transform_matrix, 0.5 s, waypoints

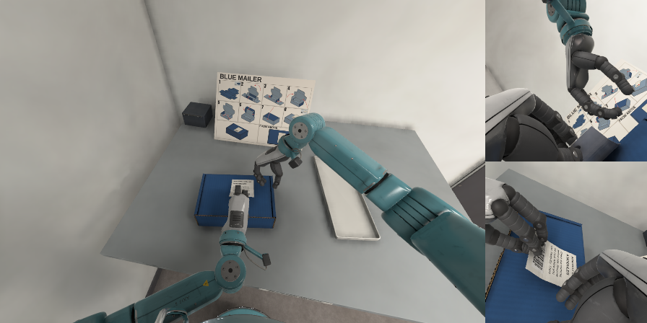R 486 -83 134, -27 -11 -96, 47 85 -24, 26, tips 15 27 125, 21 67 126, 4 68 125. L 442 4 129, 81 -1 -58, -58 5 -81, 0, tips 16 -40 124, 22 -52 125, 4 -52 125. Base. Head 0 48. Camera 121 -1 645, 67 0 -75, 0 -100 0
right matrix: -0.839 0.472 -0.271 0.486 0.515 0.850 -0.114 -0.083 0.177 -0.235 -0.956 0.134; gripper: 0.026; thumb: 0.015 0.027 0.125; index: 0.021 0.067 0.126; middle: 0.004 0.068 0.125
left matrix: -0.038 -0.582 0.812 0.442 -0.999 0.045 -0.014 0.004 -0.028 -0.812 -0.583 0.129; gripper: 0.000; thumb: 0.016 -0.040 0.124; index: 0.022 -0.052 0.125; middle: 0.004 -0.052 0.125
base: 0.000 0.000 0.000
head: 0.002 0.841

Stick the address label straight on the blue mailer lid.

right matrix: -0.834 0.480 -0.272 0.479 0.523 0.845 -0.112 -0.015 0.176 -0.235 -0.956 0.102; thumb: 0.016 0.026 0.125
left matrix: -0.040 -0.640 0.768 0.432 -0.999 0.051 -0.009 0.004 -0.034 -0.767 -0.641 0.104; thumb: 0.016 -0.048 0.121; index: 0.021 -0.047 0.123; middle: 0.005 -0.049 0.123
